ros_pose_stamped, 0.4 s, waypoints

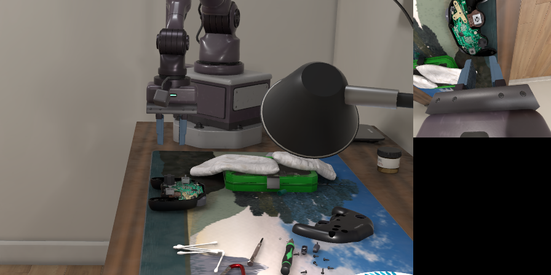R 421 249 116, 0 0 -100, 71 -70 0, 30. Camera 1336 1158 437, -72 -65 -24, -67 74 3
pose: {position: {x: 0.4213, y: 0.2495, z: 0.1158}, orientation: {x: -0.923, y: -0.385, z: -0.002, w: 0.000}}
gripper: {position: 0.0296}

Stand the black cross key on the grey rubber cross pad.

pose: {position: {x: 0.3809, y: 0.2259, z: 0.1640}, orientation: {x: -0.923, y: -0.384, z: 0.000, w: 0.000}}
